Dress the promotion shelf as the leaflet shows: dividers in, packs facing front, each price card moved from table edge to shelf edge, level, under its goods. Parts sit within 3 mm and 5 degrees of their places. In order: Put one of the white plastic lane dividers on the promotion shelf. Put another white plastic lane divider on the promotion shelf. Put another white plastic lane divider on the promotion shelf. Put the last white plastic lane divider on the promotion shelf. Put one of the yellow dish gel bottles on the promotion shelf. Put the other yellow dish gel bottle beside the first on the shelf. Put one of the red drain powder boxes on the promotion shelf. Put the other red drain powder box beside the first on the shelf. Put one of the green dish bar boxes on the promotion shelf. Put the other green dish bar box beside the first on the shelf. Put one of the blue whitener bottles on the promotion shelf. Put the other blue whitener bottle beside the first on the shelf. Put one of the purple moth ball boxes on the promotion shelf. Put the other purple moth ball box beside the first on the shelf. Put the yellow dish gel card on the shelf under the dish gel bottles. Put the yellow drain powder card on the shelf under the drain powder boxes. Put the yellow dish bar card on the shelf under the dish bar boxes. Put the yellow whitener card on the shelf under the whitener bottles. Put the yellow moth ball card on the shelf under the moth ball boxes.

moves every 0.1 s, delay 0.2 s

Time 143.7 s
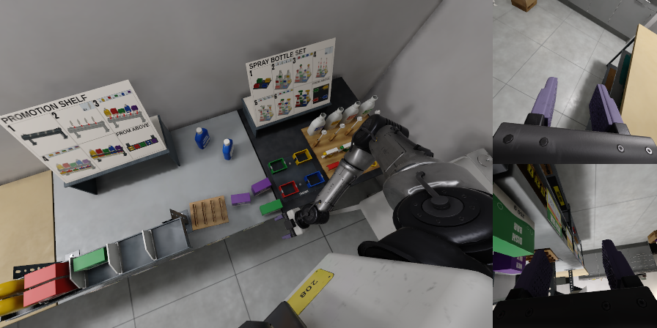C569 R537723264447582480535500406066e593625319 L359631106429546447435487575044e429546096 E460569

R498497507
R494495516
R489493530
R486494539
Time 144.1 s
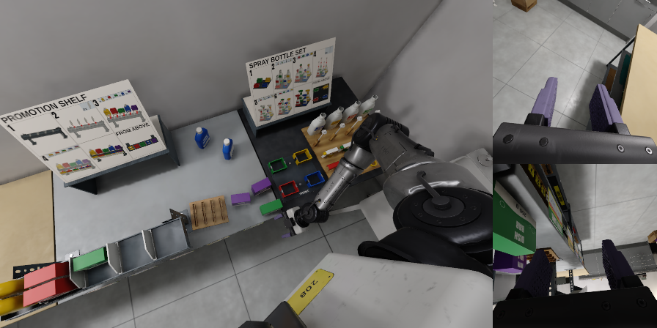C569 R537722266447582480535500406066e593624320 L359631106429546447435487575044e429546096 E460569

R485498542
R486502539
R490508527
R495512515
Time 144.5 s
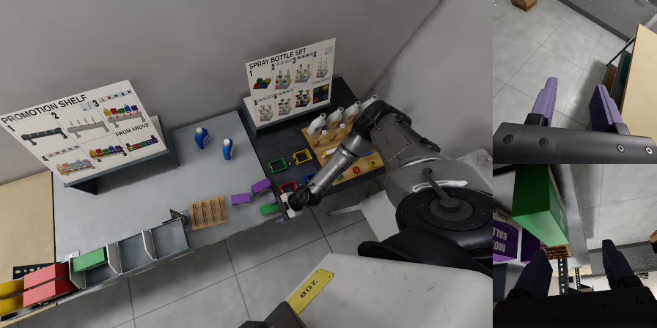C569 R531721282447582480535500406066e591618325 L359631106429546447435487575044e429546096 E460569

R499509504
hold
hold
R500506500
